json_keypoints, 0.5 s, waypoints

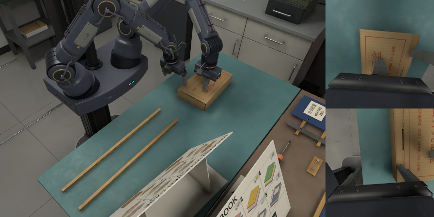R 337 206 62, 2 22 -98, 100 5 3, 109. L 486 247 68, 0 0 -100, -100 -6 0, 0. Base. Camera 935 -561 902, -45 51 -74, 75 66 0
{"right": {"points": [334.3, 179.9, 178.9, 272.4, 202.5, 59.6, 401.6, 209.1, 64.0]}, "left": {"points": [485.6, 246.9, 187.9, 475.8, 246.6, 67.9, 495.8, 247.7, 67.9]}, "base": [0.0, 0.0, 0.000]}

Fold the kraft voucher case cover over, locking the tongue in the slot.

{"right": {"points": [336.6, 179.6, 173.6, 271.8, 201.5, 55.5, 401.6, 208.5, 57.2]}, "left": {"points": [485.2, 247.9, 204.6, 475.5, 247.6, 84.6, 495.4, 248.7, 84.6]}, "base": [-0.1, -0.1, 0.000]}
